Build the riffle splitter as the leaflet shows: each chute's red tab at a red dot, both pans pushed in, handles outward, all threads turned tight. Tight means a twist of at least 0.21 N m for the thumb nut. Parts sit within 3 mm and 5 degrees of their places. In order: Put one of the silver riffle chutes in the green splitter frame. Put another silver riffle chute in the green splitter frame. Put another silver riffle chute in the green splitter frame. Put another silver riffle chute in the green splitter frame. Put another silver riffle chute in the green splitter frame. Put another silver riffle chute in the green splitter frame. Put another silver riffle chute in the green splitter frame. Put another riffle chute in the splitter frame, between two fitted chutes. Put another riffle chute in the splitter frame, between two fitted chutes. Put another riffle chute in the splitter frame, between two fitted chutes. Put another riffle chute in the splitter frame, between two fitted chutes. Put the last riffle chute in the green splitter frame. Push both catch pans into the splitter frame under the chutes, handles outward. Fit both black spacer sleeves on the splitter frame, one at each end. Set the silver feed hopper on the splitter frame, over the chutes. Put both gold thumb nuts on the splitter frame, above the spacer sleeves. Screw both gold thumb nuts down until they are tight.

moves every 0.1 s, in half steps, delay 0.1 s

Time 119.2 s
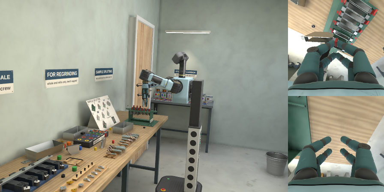C508 R509618923500600500511500599021t518481631i519519631m481519631r481481631e581548945 L508583857501599490489510599000t519507629i519492631m481495630r481505630e507526786

L517546571498556501500
L508560542499540503500
L503554517501524502500
L499536503501512502500
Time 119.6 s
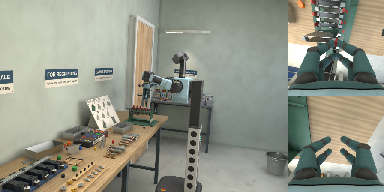C508 R509618923500600500511500599021t518481631i519519631m481519631r481481631e581548945 L511587872498599488523512597000t519507629i519492631m481495630r481505630e512530801

L501522497
hold
L501502497501502502500
L501500497t500479488i500535473
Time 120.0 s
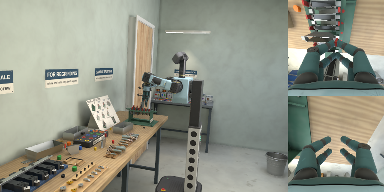C508 R509618923500600500511500599021t518481631i519519631m481519631r481481631e581548945 L511592872497599488528512595000t519507629i519492631m481495630r481505630e512532802

hold
hold
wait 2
R500498496 L501498495
hold
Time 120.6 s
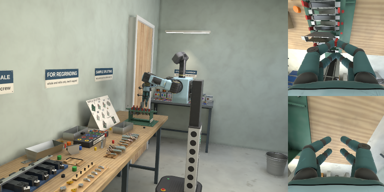C508 R509618923500600500511500599021t518481631i519519631m481519631r481481631e581548945 L511593872496599489529512595000t519508629i519492631m481495630r481505630e512532802

hold
hold
hold
L503500501496500500500
L504502502494500501500
